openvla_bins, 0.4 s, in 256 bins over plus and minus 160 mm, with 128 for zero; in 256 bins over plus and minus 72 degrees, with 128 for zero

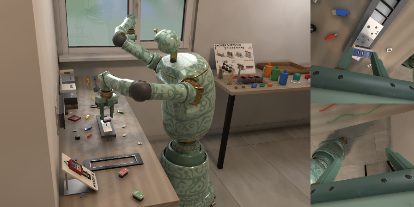R -185 -388 2098, -5 91 40, -29 -40 87, 110. L -260 70 1548, -5 92 39, 81 -19 55, 44. Base. Camera 789, 5 -92 -40

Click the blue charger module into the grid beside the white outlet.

128 128 128 128 128 128 255 110 113 182 127 153 139 79 128 128 128
